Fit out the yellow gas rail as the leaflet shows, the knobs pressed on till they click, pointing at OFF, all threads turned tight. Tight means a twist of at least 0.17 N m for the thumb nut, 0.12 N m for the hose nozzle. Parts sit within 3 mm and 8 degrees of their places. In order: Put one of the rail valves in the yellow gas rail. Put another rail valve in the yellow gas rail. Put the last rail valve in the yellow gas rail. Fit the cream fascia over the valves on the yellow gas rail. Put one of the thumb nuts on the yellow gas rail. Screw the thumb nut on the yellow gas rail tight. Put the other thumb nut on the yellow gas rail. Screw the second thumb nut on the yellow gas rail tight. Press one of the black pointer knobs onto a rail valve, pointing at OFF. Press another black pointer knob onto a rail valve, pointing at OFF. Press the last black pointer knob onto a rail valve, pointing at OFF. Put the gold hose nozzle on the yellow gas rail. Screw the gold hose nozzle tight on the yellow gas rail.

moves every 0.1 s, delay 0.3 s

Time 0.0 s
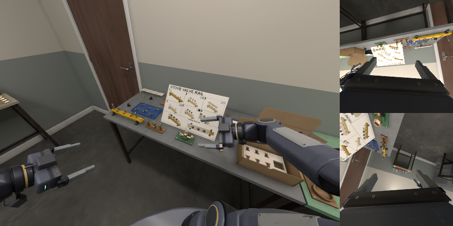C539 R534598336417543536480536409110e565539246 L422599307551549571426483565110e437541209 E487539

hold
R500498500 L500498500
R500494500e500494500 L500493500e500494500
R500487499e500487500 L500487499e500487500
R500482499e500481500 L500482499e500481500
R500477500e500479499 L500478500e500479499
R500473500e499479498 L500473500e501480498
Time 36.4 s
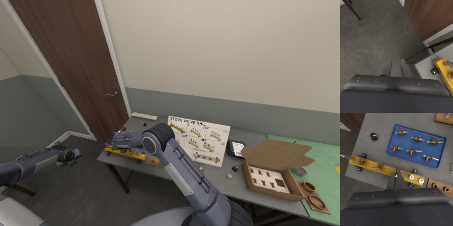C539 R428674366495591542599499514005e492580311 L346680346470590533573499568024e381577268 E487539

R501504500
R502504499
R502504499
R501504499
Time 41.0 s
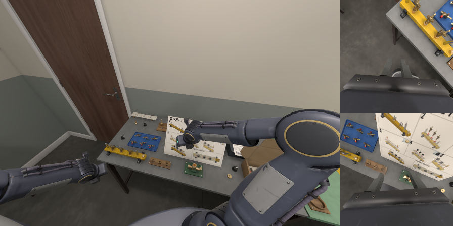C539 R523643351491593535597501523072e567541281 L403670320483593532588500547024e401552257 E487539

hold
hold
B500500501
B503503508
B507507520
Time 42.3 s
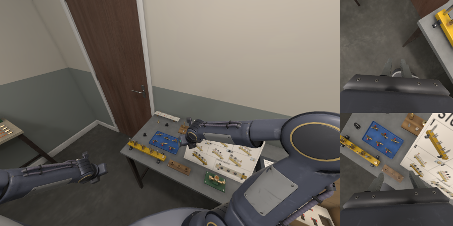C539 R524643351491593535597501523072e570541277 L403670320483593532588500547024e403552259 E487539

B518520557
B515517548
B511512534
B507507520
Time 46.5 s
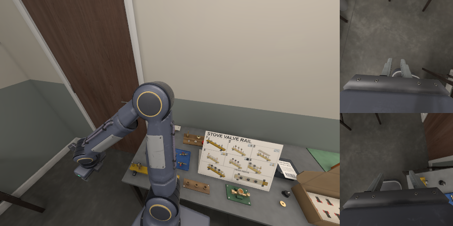C539 R408643312465593511532500595072e491541312 L371670193464593502506500600024e423552158 E429539

R505500505
R510500512501500500500
R517501521502500499500
R524501529503500498500
R531502538503500498500
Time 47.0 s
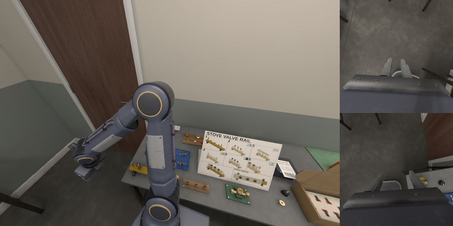C539 R410643314466593512532500595072e493541312 L371670193464593502506500600024e423552158 E429539

R535502544504500498500
R538502548504500498500
R538503548504500497500
R538505549504500497500
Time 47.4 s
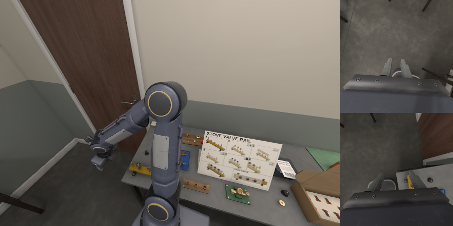C539 R422644330468593516531494595072e502540311 L371670193464593502506500600024e423552158 E429539

R537506550504500497500
R535508549504499497500
R535511550504499498500
R534513550504499498500
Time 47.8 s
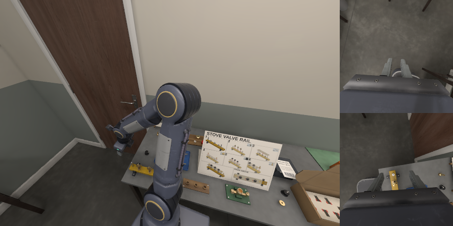C539 R440646355472594522531487594072e506540309 L371670193464593502506500600024e423552158 E429539

R533514550504499497500
R533515551504499496500
R533515551503498497500
R532515549503498498500
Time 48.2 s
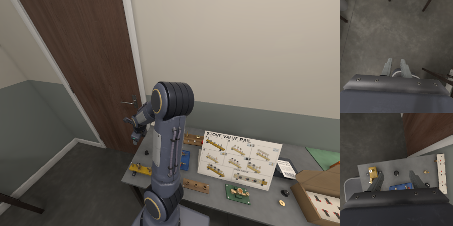C539 R454652377475593526529482594072e500541314 L371670193464593502506500600024e423552158 E429539

R531517548
R528521548501499501500
R525523547500498503500
R524526546498498505500
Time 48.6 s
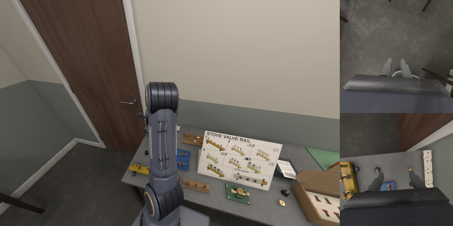C539 R466659396477593528527478594072e494548327 L371670193464593502506500600024e423552158 E429539

R522527545497499506500
R521529546497499506500
R520529545498498507500
R520529543498499507500
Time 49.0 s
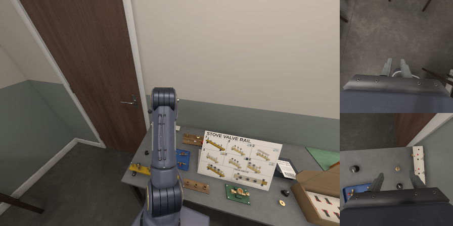C539 R476670416471592524526483595072e496563345 L371670192464593502506500600024e423552158 E429539

R518528539498499506500
R513524530498499504500
R510520521498499503500
R506513512
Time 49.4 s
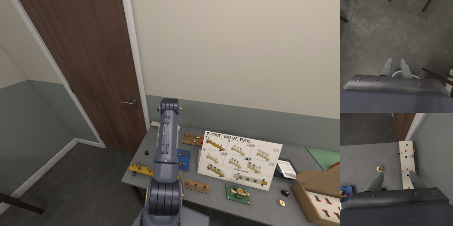C539 R484683435462590520526490596072e502586359 L371670192464593502506501600024e423552158 E429539

R503509506
hold
R500500499
R500499499
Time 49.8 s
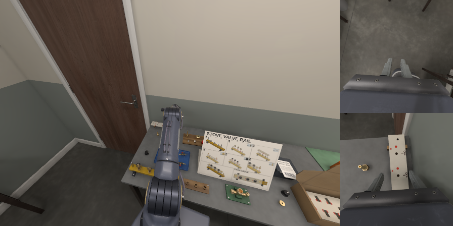C539 R487691442459589518525492597072e504599364 L371670192464593502506501600024e423552158 E429539

R500499499500500501500
hold
hold
hold
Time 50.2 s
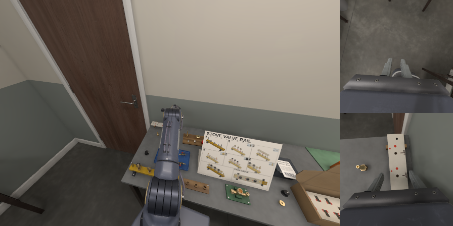C539 R487691442458589518525493597072e504600364 L371670192464593502506501600024e423552158 E429539

hold
R500498498
R500498497
hold
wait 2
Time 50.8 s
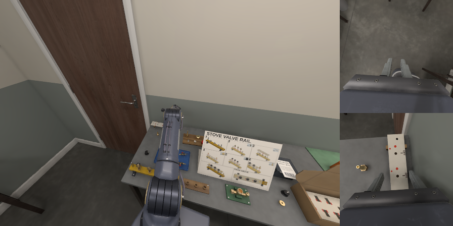C539 R487691442458589518525493597072e504599364 L371670192464593502506501600024e423552158 E429539

R501500501
R502502503
R503506504
R504509504501500500500
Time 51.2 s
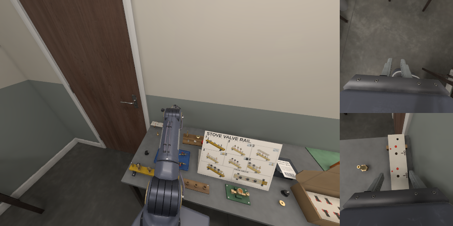C539 R487691442458589518525493597072e504600364 L371670192464593502506501600024e423552158 E429539

R503511502
R501511501
R501508500
R501505499
